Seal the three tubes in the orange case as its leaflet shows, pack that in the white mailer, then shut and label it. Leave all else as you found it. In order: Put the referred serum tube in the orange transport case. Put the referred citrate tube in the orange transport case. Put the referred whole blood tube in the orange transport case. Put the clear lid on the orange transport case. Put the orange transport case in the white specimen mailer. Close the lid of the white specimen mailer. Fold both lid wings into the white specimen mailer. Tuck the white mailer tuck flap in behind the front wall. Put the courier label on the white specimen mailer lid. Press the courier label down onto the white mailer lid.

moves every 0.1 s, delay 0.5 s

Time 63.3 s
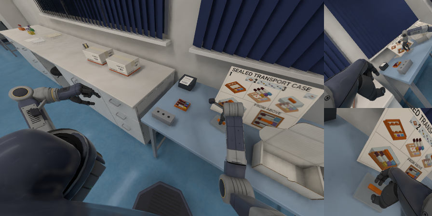C548 R595638346501600500574499567034t515522624i524571625m506571625r490540566l478539560e568624259 L415596352557578525429563469023t515480624i515427625m506457574r490459566l479461560e405610281 E520548

Rt500504500i500495500m500495500
Rt500503500i500495500
Rt500503500i500495500m500495500
Rt500503500i500495500m500495500
Rt500504500i500495500m500495500
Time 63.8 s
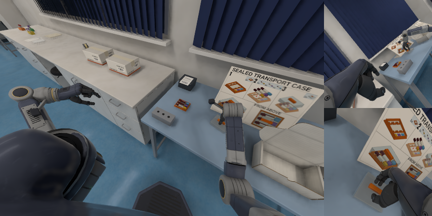C548 R595638346501600501574499567027t515526624i524568625m506568625r490540566l478539560e568624259 L415596352557578525429563469023t515480624i515427625m506457574r490459566l479461560e405610281 E520548

Rt500504500i500495500m500495500
Rt500504500i500494500m500495500
Rt500504499i499497499m500498499
Rt501515495i498493497m500494497r500500498l501500498
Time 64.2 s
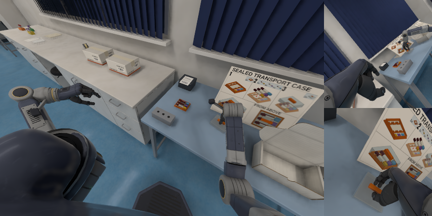C548 R595638346501600501574499567018t515529624i524562625m506563625r490540566l478539560e568624259 L415596352557578525429563469023t515480624i515427625m506457574r490459566l479461560e405610281 E520548

Rt503526489i497489494m499490494r500500497
Rt503528488i497487494m499488494r500500497l501500497
R501494499i497485494m499487493r500500497
R501486499t503526489r500500497l501500498
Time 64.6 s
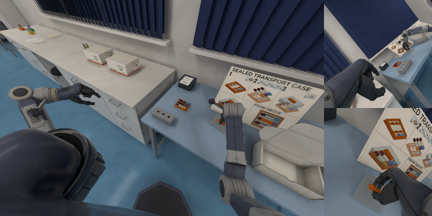C548 R595638346501600501574499567011t515531625i524558626m506558626r490540566l478539560e568624259 L415596352557578525429563469023t515480624i515427625m506457574r490459566l479461560e405610281 E520548

R493480505500499500500r500500497l501501498
R480480515500497500500r500500497l500500498e502488519
R470484524500496500500l500500498
R464489528500496501500r500501497l500500498
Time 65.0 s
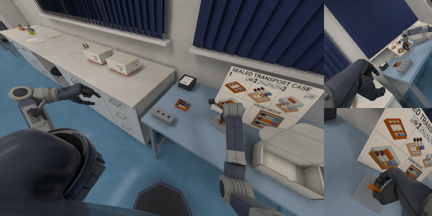C548 R595638346501600500574499567008t515534624i523558625m506557625r490540563l479539557e568624259 L415596352557578525429563469023t515480624i515427625m506457574r490459566l479461560e405610281 E520548

R461492530500495501500
R461492531500494500500
R462492531500494500500r500501498l500501499
R462492531501494501500
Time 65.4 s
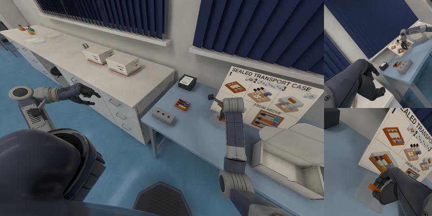C548 R591631350501600501573499569008t515534624i523557626m506557625r490540560l479540555e569621264 L415596352557578525429563469023t515480624i515427625m506457574r490459566l479461560e405610281 E520548

R461493531501494501500
R460496529501494500500t502526489m500488494r499502499l500501499
R459498528501494500500
R458500527501495500500
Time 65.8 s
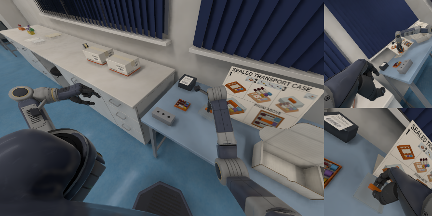C548 R574627363500600500567500574008t515534624i523557626m506557625r490541558l479540553e565613274 L415596352557578525429563469023t515480624i515427625m506457574r490459566l479461560e405610281 E520548

R464500522501496500500
R475500515501497500500
R486500509
R494500504500499501500
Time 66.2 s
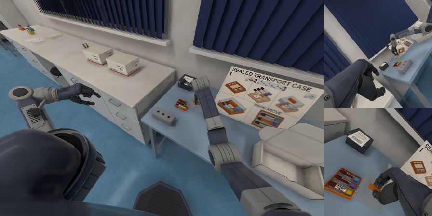C548 R557625377500600500561500580008t515534624i523557626m506557625r490542556l478541552e558603284 L415596352557578525429563469023t515480624i515427625m506457574r490459566l479461560e405610281 E520548

R498499500
hold
R500499498501500500500
hold
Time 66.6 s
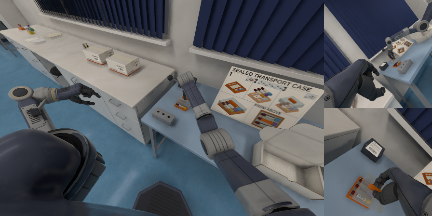C548 R542625387500600500555500583008t515534624i523557625m507557625r490543556l478542551e549592291 L415596352557578525429563469023t515480624i515427625m506457574r490459566l479461560e405610281 E520548

hold
hold
R503509499500501500500
R504518500
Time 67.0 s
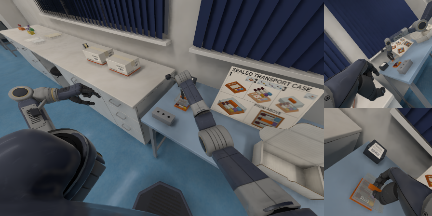C548 R539626389499600499555501584008t515534624i523557625m507557625r490543556l478542551e548590292 L415596352557578525429563469023t515480624i515427625m506457574r490459566l479461560e405610281 E520548

R503519499
R502514498
R501507498
R501501498
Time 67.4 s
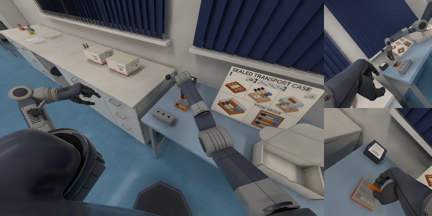C548 R540626389500600500555500584008t515534624i523557625m507557625r490543556l478542551e548590292 L415596352557578525429563469023t515480624i515427625m506457574r490459566l479461560e405610281 E520548

hold
hold
R501499499
R501501499
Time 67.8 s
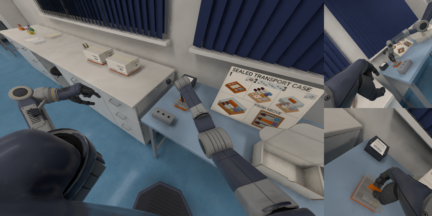C548 R540634389500600500555500583008t515534624i523557625m507557625r490543556l478542551e548592291 L415596352557578525429563469023t515480624i515427625m506457574r490459566l479461560e405610281 E520548

R500502498
R500502498
R501502498
R501503499
R501503499
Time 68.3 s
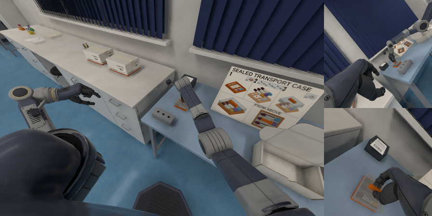C548 R541634389500600500555500583008t515534624i523557625m507557625r490543556l478542551e548592291 L415596352557578525429563469023t515480624i515427625m506457574r490459566l479461560e405610281 E520548

R500503498
R500503498
R501503498
R501503498
